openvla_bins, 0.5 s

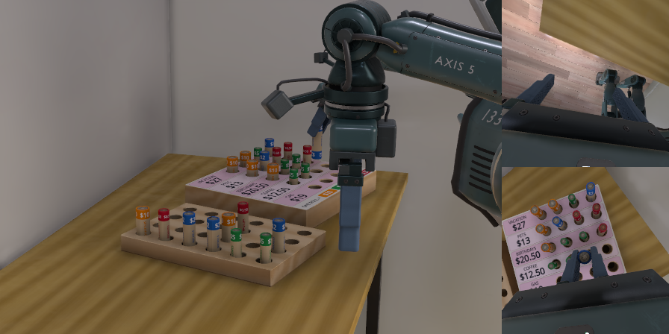R 146 -83 1837, -38 75 53, 61 -22 76, 21. L 110 59 927, 0 96 28, 13 -28 95, 110. Base. Camera 583, 0 -96 -28

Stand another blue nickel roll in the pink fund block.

128 133 130 128 127 128 0 128 128 128 128 128 128 255 128 128 128
